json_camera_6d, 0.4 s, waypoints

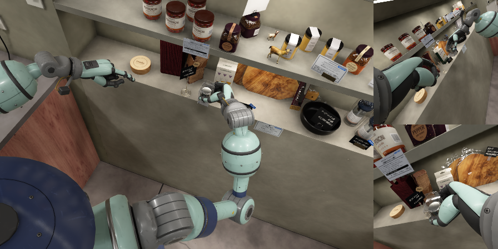R 67 -112 979, -72 -8 69, 56 -66 51, 36, tips 12 21 124, 22 71 125, 4 74 125, -12 77 121. L -239 -126 917, 24 42 87, -85 53 -3, 0, tips 33 -78 94, 29 -110 121, 5 -40 64, -10 -38 59. Camera 863, 7 -56 -82
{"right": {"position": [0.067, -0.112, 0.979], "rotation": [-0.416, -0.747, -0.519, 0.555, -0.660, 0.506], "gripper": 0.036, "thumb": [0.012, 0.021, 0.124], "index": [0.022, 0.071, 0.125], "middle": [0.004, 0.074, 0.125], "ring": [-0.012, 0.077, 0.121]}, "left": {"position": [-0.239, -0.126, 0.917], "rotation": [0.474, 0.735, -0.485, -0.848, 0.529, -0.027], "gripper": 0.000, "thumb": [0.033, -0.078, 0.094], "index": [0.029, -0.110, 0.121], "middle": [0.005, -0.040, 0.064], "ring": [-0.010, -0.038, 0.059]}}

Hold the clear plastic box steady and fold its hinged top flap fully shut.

{"right": {"position": [0.185, -0.150, 0.986], "rotation": [-0.389, -0.777, -0.495, 0.622, -0.618, 0.481], "gripper": 0.021, "thumb": [0.014, 0.046, 0.117], "index": [0.021, 0.056, 0.121], "middle": [0.004, 0.067, 0.123], "ring": [-0.012, 0.075, 0.121]}, "left": {"position": [-0.239, -0.126, 0.917], "rotation": [0.475, 0.734, -0.485, -0.848, 0.529, -0.029], "gripper": 0.000, "thumb": [0.033, -0.078, 0.094], "index": [0.028, -0.110, 0.121], "middle": [0.005, -0.041, 0.064], "ring": [-0.010, -0.037, 0.059]}}
